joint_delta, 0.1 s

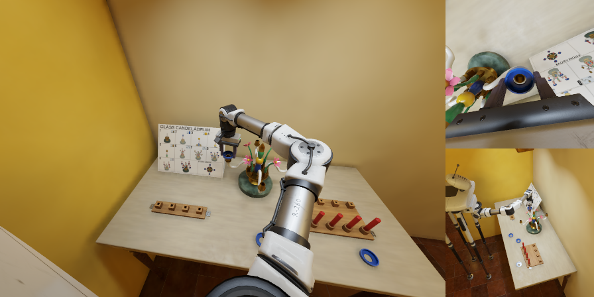R joints 16 101 -96 76 -78 88 58, 802 223 994, 0 -2 -100, -2 100 -2, 56. Torso joints 682. Base. Camera 250 32 1486, 73 29 -62, 37 -93 0

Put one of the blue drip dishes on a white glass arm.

R500496496502496495501490 B500500500
